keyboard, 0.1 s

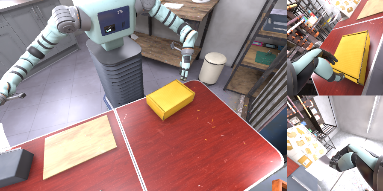R -619 448 258, 22 57 -79, 16 -82 -55, 0, tips 13 34 104, 18 42 105, 3 44 104. L 188 503 585, -9 100 0, 1 0 100, 40, tips 13 -13 104, 18 -65 106, 4 -66 105. Base. Camera 636, -3 75 66, 100 5 0

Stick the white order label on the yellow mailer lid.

R> d22 w5 q1 L> d1 s2 e1 x3 thumb 0 -3 0 index 0 2 0
